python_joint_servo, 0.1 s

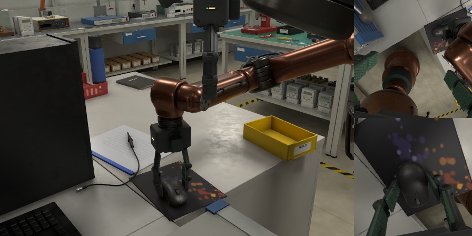R joints 55 42 -53 100 65 -96 125, 608 -177 792, 0 0 -100, -90 -43 0, 62. L joints 109 38 -73 82 -72 97 -111, 510 -28 1124, 0 0 -100, 0 -100 0, 138. Torso joints 363. Camera 510 641 1337, 9 -92 -39, -100 -9 -2
right.servo_j([0.968, 0.736, -0.923, 1.740, 1.142, -1.674, 2.182])
right.gripper.move(0.062)
left.servo_j([1.903, 0.666, -1.277, 1.438, -1.252, 1.699, -1.936])
left.gripper.move(0.138)
torso.move(0.363)

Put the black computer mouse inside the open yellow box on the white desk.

right.servo_j([0.912, 0.682, -0.832, 1.732, 1.076, -1.744, 2.146])
right.gripper.move(0.056)
